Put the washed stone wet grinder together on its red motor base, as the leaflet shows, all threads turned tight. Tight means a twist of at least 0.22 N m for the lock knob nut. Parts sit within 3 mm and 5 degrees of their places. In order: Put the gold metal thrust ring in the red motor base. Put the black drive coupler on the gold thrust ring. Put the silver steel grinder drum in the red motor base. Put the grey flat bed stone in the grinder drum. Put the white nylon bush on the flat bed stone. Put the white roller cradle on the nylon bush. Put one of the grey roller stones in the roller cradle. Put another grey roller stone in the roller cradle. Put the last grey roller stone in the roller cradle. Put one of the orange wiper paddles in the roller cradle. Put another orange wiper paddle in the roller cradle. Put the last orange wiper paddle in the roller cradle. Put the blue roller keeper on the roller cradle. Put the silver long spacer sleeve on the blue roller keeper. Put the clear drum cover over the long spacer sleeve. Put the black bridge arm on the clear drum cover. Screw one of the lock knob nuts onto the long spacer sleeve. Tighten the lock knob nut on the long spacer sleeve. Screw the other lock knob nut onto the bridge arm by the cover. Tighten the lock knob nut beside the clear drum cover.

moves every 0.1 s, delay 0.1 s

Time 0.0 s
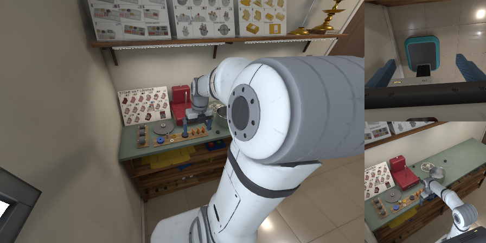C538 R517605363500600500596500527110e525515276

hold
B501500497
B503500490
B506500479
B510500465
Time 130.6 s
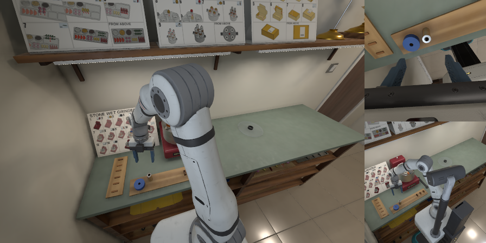C538 R449640340500596471600499499071e496525304

R479543475495505501500
R487538484496504501500
R493531492497502501500
R498522497
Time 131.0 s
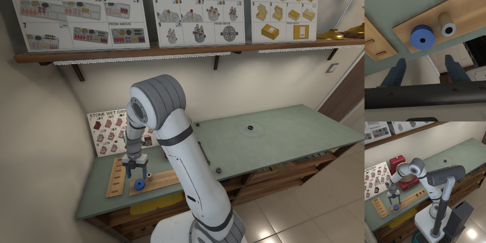C538 R439657329498593464600499491071e484532309

R500514499500501501500
R500506500
R500502500
hold
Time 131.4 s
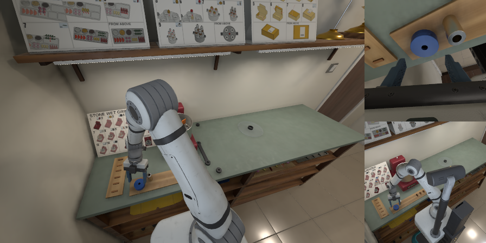C538 R438664328496593463600500490071e481535312

hold
R500505500
R501510500
R501514500
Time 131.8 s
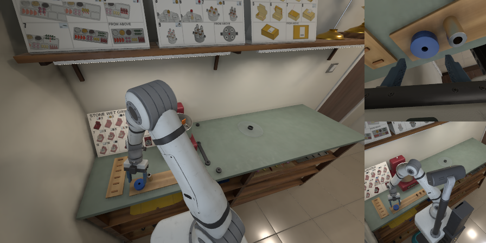C538 R438666328496593463600500490071e480536313

R500515500
R500513500
R500510500
R500506500
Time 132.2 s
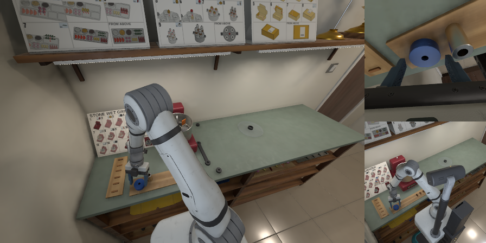C538 R439672328496593463600500490071e478539316

R500503500
hold
hold
R500499500500500500475
hold
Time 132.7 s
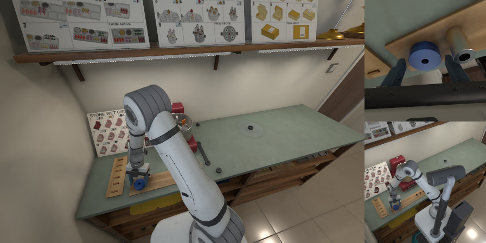C538 R439673328496593463600500490071e477540316

hold
hold
hold
hold
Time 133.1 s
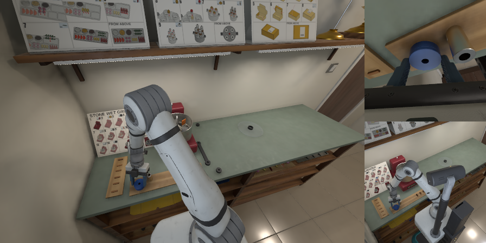C538 R439673328496593463600500490056e477540316

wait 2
R500494500
R500486500
R500478500
R500473500
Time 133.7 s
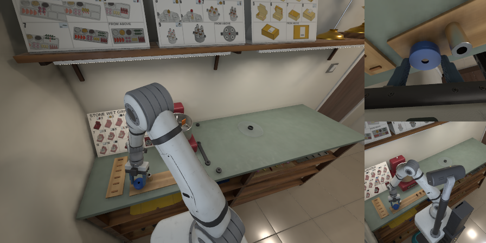C538 R439669328496593463600500490056e478538315

R500467501500499500500
R501462503
R505456508500498500500
R511453515499496500500
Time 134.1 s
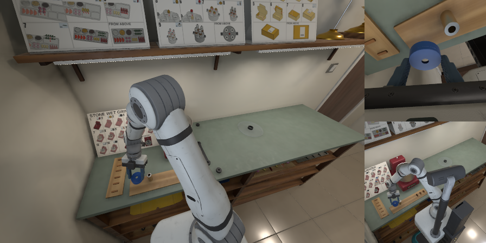C538 R439654329496593463600500491056e485531309

R518453525499495500500
R523456534500495499500
R528462542500494499500
R531467546500494499500
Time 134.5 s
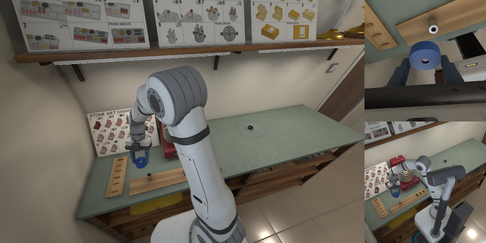C538 R447634341499593463600500498056e495526305

R533471548500493500500
R533473548500493500500
R533475549500493499500
R533475549500493499500
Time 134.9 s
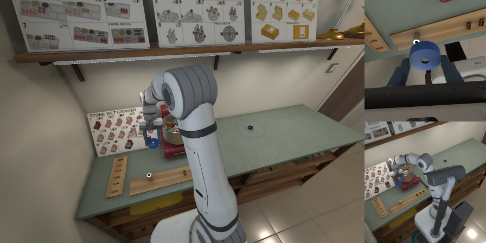C538 R461621362502593463600501508056e501526310

R534475549500493499500
R534475549500493500500
R532477547500494500500
R529479544500495499500
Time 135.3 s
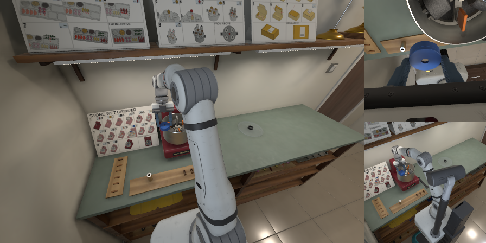C538 R476610383506593463598501518056e505530320

R527482539500496499500
R524486535500496500500
R520491529
R515496522500498500500
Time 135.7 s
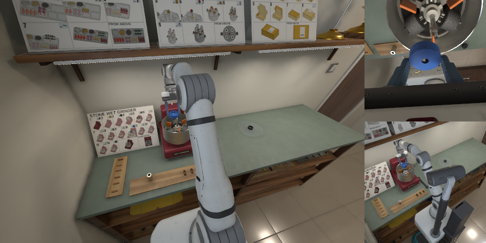C538 R487602399509593463597500524056e507537331

R508501512
R503505505
R501504502
hold
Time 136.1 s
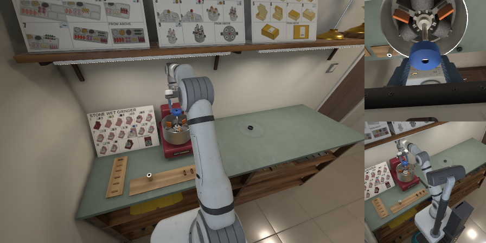C538 R490603404509593463597500525056e508541336

hold
hold
R500503499
R501507499
R500509499
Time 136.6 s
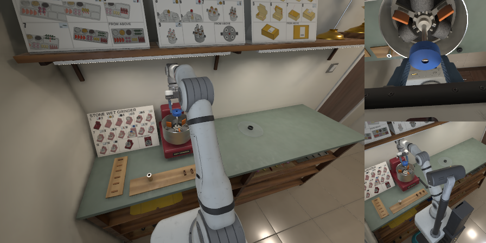C538 R490604404509593463597500525056e508541336

R500510500
R500510500
R500510500
R500510499
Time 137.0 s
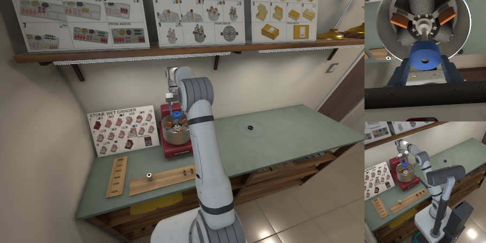C538 R490608404509593463597500525056e508541337

R500510500501500500500
R500512500
R500515500
R500521500
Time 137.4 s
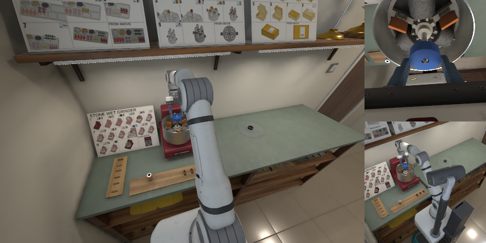C538 R490614404509593464597500525056e508542337

R500526500
R501528500
R501526500
R500521500
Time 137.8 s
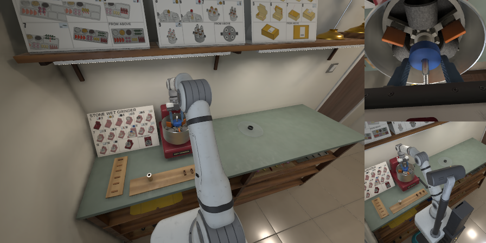C538 R490625404509593464597500525056e507544339

R500514500
R500509499
R500505500500500500512
R500502500
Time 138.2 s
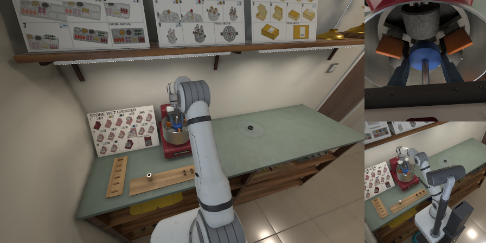C538 R490631404509593464597500525056e507545341

hold
hold
hold
hold
R500493500
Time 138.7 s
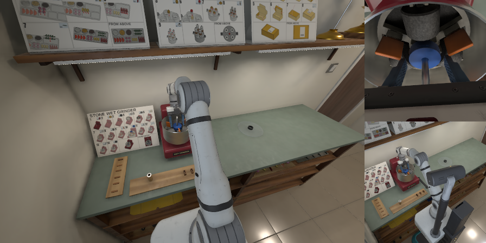C538 R490631404509593464597500525068e507545341

R500484500
R500475500
R500469499500500500471
R499463496500502500500
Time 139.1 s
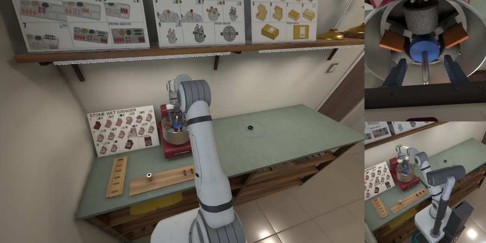C538 R490625404509593464597500525068e507544339

R497462489499505500500
R493475471498508500500
R489493454497511499500
R486508445497513499500
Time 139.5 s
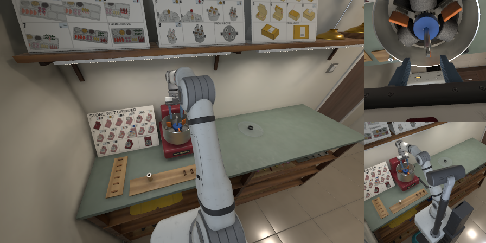C538 R489611398507592462598500518049e508538332

R485518445497515500500
R484523446496517501500
R482523447496518501500
R479524448496518500500
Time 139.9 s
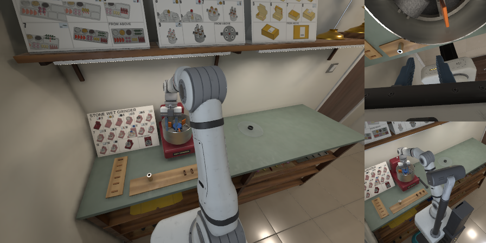C538 R482618374498591458600500496039e510528318

R476525450496518501500
R471527455496518501500
R466529459497517501500
R462531465497516502500
